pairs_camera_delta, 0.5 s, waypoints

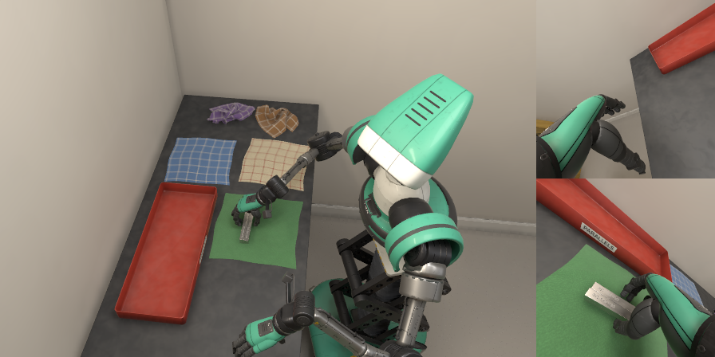R -74 159 1688, 0 68 73, -99 -12 11, 43, tips 15 18 125, 24 76 126, 6 75 126, -10 40 66, -21 39 59. L -22 435 1225, 0 68 74, 99 -11 10, 96, tips 15 12 123, 21 -106 124, 4 -106 125, -13 -107 122, -28 -104 102. Base. Camera 2229, 0 -68 -74

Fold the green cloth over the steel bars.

R: position x=-5 y=-17 z=-22 rotation rx=+0.0 ry=-2.5 rz=-2.7 grip=-1 thumb thumb_x=+0 thumb_y=+0 thumb_z=+0 index index_x=+0 index_y=+1 index_z=+0 middle middle_x=+0 middle_y=+0 middle_z=+0 ring ring_x=+0 ring_y=+0 ring_z=+0 little little_x=+0 little_y=+0 little_z=+0 | L: position x=+0 y=+0 z=+0 | base forward=+0 left=+0 turn_left=+0.0
